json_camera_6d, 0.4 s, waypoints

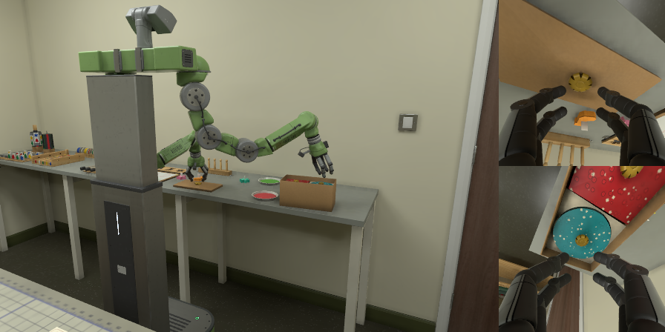R 349 27 1570, 36 89 27, -17 -22 96, 35, tips 19 -26 147, 18 26 146, -18 25 146, -18 -25 147. L -292 66 1923, -1 82 57, -100 -1 -1, 47, tips 18 31 147, 18 -32 146, -18 -31 146, -18 32 146. Base. Camera 544, 0 -97 -22
{"right": {"position": [0.349, 0.027, 1.570], "rotation": [-0.916, 0.395, -0.073, -0.170, -0.217, 0.961], "gripper": 0.035, "thumb": [0.019, -0.026, 0.147], "index": [0.018, 0.026, 0.146], "middle": [-0.018, 0.025, 0.146], "ring": [-0.018, -0.025, 0.147]}, "left": {"position": [-0.292, 0.066, 1.923], "rotation": [0.002, 0.572, -0.820, -1.000, -0.010, -0.010], "gripper": 0.047, "thumb": [0.018, 0.031, 0.147], "index": [0.018, -0.032, 0.146], "middle": [-0.018, -0.031, 0.146], "ring": [-0.018, 0.032, 0.146]}, "base": [0.000, 0.000, 0.000]}

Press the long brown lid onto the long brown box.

{"right": {"position": [0.349, 0.027, 1.570], "rotation": [-0.916, 0.395, -0.073, -0.170, -0.218, 0.961], "gripper": 0.035, "thumb": [0.019, -0.026, 0.147], "index": [0.018, 0.025, 0.146], "middle": [-0.018, 0.025, 0.146], "ring": [-0.018, -0.025, 0.146]}, "left": {"position": [-0.290, 0.079, 1.924], "rotation": [0.006, 0.576, -0.818, -1.000, 0.000, -0.008], "gripper": 0.047, "thumb": [0.018, 0.031, 0.147], "index": [0.018, -0.032, 0.146], "middle": [-0.018, -0.031, 0.146], "ring": [-0.018, 0.032, 0.146]}, "base": [0.000, 0.000, 0.000]}
